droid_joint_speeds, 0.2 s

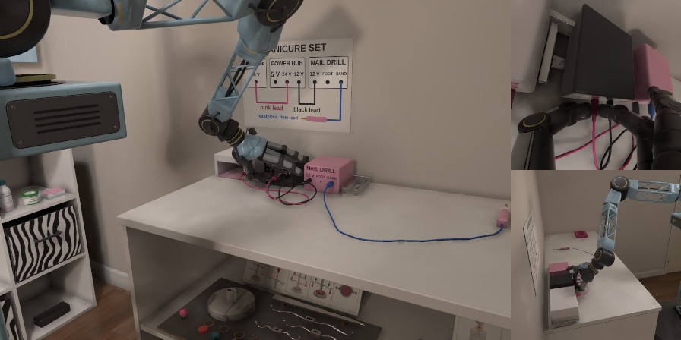R joints 12 80 48 95 54 -68 -9, 839 169 40, 60 -32 -74, 17 -85 50, 6, tips 0 -17 157, 30 95 176, 0 12 160, -30 95 176. Torso joints 655. Base. Camera -128 -655 420, 70 66 -27, 68 -73 -4

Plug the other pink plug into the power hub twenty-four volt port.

[0.05, 0.00, 0.05, 0.08, -0.04, -0.06, 0.02, 0.96, 0.000, -0.025, 0.010, 0.000, 0.000, 0.000, 0.000, 0.044, 0.015, 0.000, 0.005, -0.005, -0.002, 0.000, 0.000, 0.00]
